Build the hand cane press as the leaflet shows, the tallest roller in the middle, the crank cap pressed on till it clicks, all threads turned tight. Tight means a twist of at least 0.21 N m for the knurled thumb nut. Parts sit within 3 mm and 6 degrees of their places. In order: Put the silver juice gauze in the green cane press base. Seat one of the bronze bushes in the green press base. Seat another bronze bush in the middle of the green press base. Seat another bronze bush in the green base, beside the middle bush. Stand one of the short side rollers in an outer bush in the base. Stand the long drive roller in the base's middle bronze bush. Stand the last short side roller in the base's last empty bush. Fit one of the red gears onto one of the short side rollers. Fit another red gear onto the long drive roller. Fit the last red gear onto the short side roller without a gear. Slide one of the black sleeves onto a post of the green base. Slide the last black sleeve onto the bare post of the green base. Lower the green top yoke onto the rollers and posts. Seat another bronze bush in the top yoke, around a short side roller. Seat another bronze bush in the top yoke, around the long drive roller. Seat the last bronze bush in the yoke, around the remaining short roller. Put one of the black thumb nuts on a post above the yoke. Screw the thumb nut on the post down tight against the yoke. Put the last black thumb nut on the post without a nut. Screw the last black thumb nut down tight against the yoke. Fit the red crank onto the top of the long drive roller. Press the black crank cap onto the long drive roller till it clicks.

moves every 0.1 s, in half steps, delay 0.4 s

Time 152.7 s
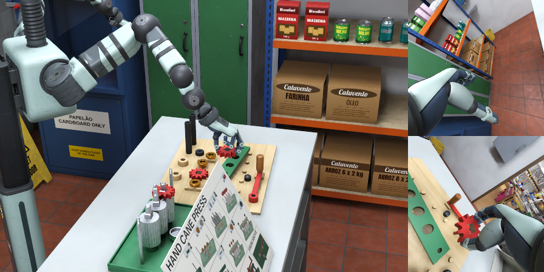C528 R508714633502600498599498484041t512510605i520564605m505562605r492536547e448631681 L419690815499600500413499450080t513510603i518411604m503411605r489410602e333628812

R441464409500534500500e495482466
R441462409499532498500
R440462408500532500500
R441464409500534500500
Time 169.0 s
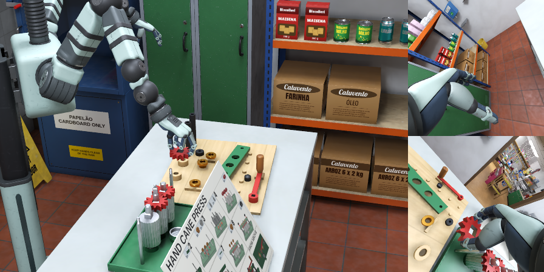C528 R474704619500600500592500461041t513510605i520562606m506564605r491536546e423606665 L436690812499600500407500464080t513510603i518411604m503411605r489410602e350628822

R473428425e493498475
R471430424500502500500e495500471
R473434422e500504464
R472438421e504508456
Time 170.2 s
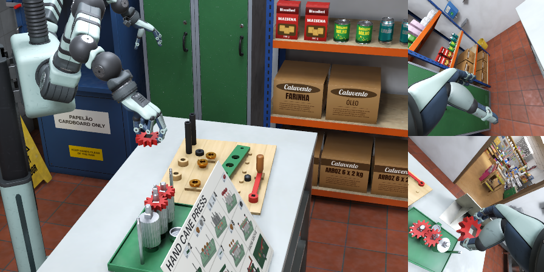C528 R457667569499600500591501459041t513510605i520562606m506564605r491536546e415604640 L436690812499600500407500464080t513510603i518411604m503411605r489410602e351628822

R497584502
R495584504
R497584502
R497584500
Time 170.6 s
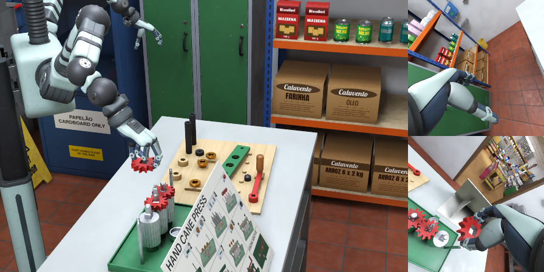C528 R455682562499600500591501458041t513510605i520562606m506564605r491536546e419610630 L437690812499600500407499464080t513510603i518411604m503411605r489410602e351628822

R497564502
R497530502
hold
hold
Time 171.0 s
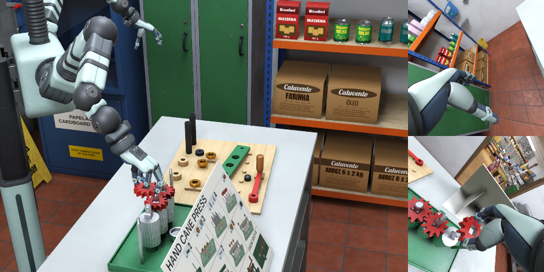C528 R455701562499600500591501458041t513510605i520562606m506564605r491536546e424617625 L437690812499600500407500464080t513510603i518411604m503411605r489410602e351628822

hold
hold
hold
R497496502
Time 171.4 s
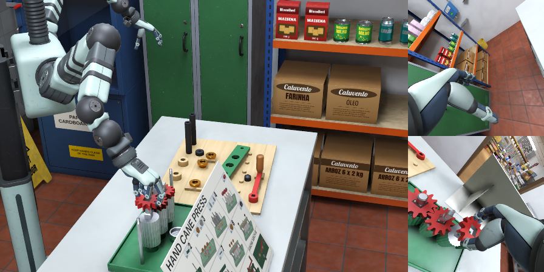C528 R455707562499600500591501458041t513510605i520562606m506564605r491536546e426621622 L437690812499600500407499464080t513510603i518411604m503411605r489410602e351628822

hold
hold
hold
R497502502
R497506502499500498500
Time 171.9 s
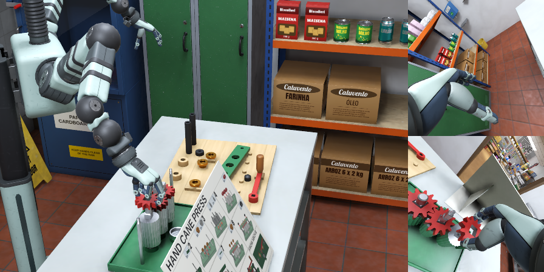C528 R455707562499600500591501458041t513510605i520562606m506564605r491536546e426621623 L437690812499600500407500464080t513510603i518411604m503411605r489410602e351628822

R497512502
R498516501
R497528500
R497538500
R497538500
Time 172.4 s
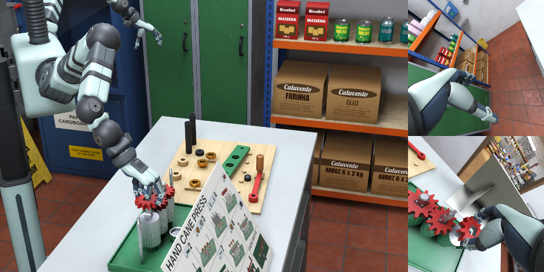C528 R455708563499600500591500458041t513510605i520562606m506564605r491536546e426621623 L437690812499600500407499464080t513510603i518411604m503411605r489410602e351628822

R496528501
R497514502
hold
hold
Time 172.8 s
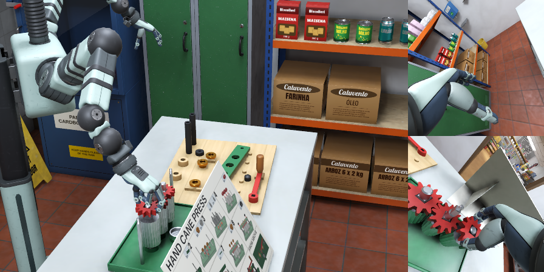C528 R455715563499600499591500458041t513510605i520562606m506564605r491536546e427624620 L437690812499600500407499464080t513510603i518411604m503411605r489410602e351628822

hold
Rt502517497i500492498m499492498
Rt500506500i500497500m500497500
Rt500499500i500501500m500501500
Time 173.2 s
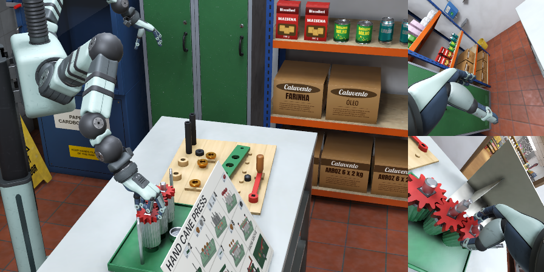C528 R455719562500600499591500458041t513510605i520562606m506564605r491536546e427626619 L437690812499600500407500464080t513510603i518411604m503411605r489410602e351628822

hold
Ri500501500m500501500
Rt500499500i500501500m500501500
Rt500497500i500503500m500503500
Rt500493500i499509500m500508500r500499503
Rt500490499i499515499m500513499r501498505
Ri499515498m500512499r501498507
Rt500498500i500508499m500505500
Rt500503500i501500500m500499500r500500504
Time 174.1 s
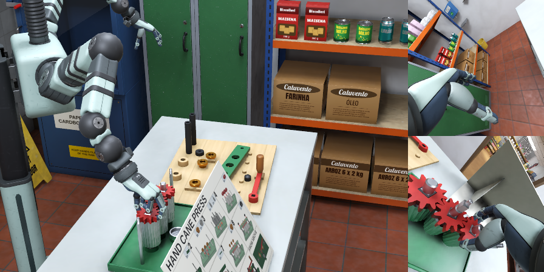C528 R455719563500600499591500458046t513507605i520564606m506567605r491536546e427626619 L437690812499600500407500464080t513510603i518411604m503411605r489410602e351628822

R497492500i500496501
R497456500t500503500
R498424501r500500501
R498438504t500501500
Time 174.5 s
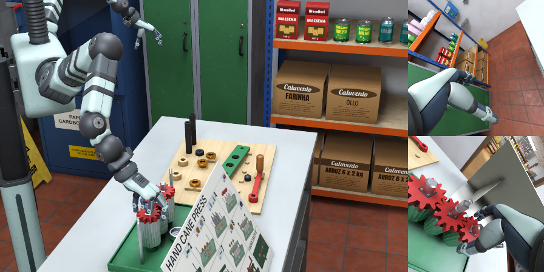C528 R455719563500600499591500458069t513498604i519580604m506579605r492533553e427626619 L437690812499600500407500464080t513510603i518411604m503411605r489410602e351628822

Re481480505
Rt500502500e472482494
R505482514500496500500t500505500i500497500m500496500
R517452535500494500500t500508500i500493500m500492500
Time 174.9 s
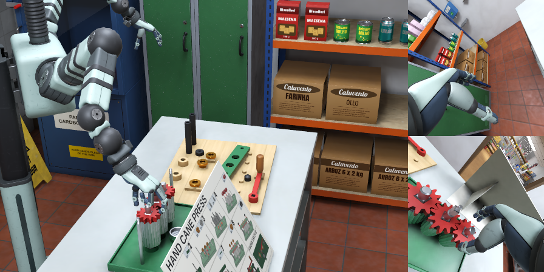C528 R455711562499600499591500458062t513502604i520576605m506577605r492534555e426622622 L437690812499600500407499464080t513510603i518411604m503411605r489410602e351628822

R532448564500490500500t500510500i500490500m500490500e516470563
R544470587500488500500t500505500i500490500m500490500
R547494597500486500500t500505500i500495500m500495500
R546504599500486500500t500504500i500496500m500496500
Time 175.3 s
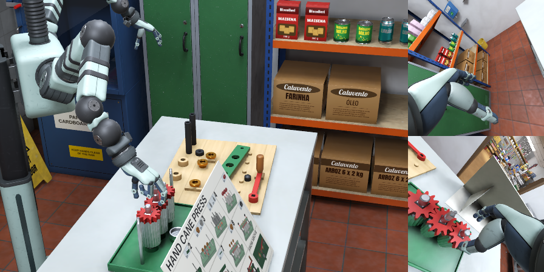C528 R455706564500600499591500459059t513504604i519575605m506576605r492534555e422618623 L436690812499600500407500464080t513510603i518411604m503411605r489410602e351628822

R539508596500486500500
R533508598502486499500i500497500m500498500
R531506602502484499500t501510499i500494499m500494499r500500498
R526506606500484500500t500501500i500499500m500499500r500501500
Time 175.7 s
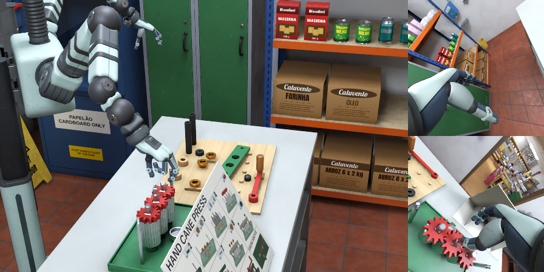C528 R464700580500600499594500467040t513512604i519565605m505565605r492534555e426612637 L437690813499600500407499464080t513510603i518411604m503411605r489410602e351628822

R522508607500486500500i500502500m500501500r500500501
R519508607502486499500r500500501e494496568
R518506605503486500500
R517506603503486500500
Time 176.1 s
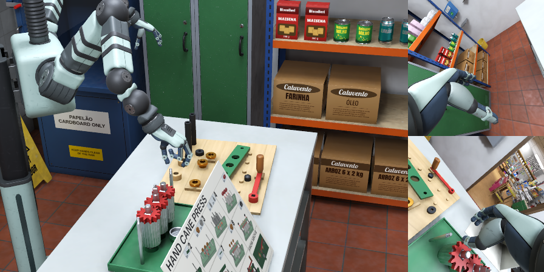C528 R472702601500600499597500477033t513516604i519561605m505562605r492534555e429611652 L436690812499600500407500464080t513510603i518411604m503411605r489410602e351628822

R515508605500486500500
R516508606500486500500
R517508608500484500500
R518508605502484499500e479510564
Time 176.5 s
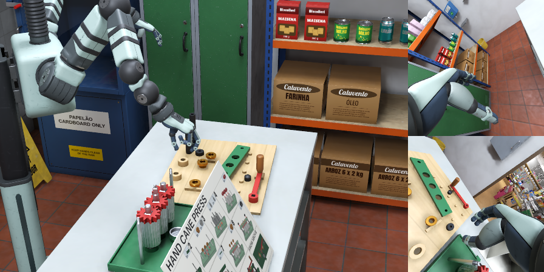C528 R477704624500600500599500488034t513516604i519563605m506563605r492534556e428610667 L437690812499600500407499464080t513510603i518411604m503411605r489410602e351628822

R515508605502486499500e471496540
R514506603500486500500e466486521
R509506604500486500500e469484512
R505506605502486499500e474486505
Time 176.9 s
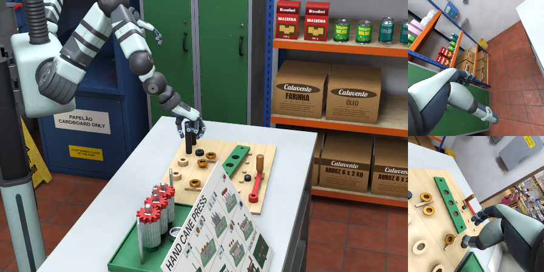C528 R481705647500600499600500498034t513516604i519563605m506563605r492534556e425612683 L436690812499600500407500464080t513510603i518411604m503411605r489410602e351628822

R501506606502486499500e480488500
R495508608500484500500e485490497
R489508607500484500500e491492495
R485508605500486500500e498496494
